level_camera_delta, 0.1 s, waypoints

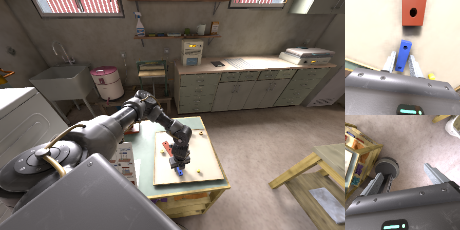R 613 342 -26, 0 100 0, 82 0 -57, 110. L 39 723 329, 0 100 0, 95 0 32, 35. Base. Head 35 41. Camera 1545, 0 66 75, 100 0 0

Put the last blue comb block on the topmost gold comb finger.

R500500500 L500500500500499499465 B500500499 E498500
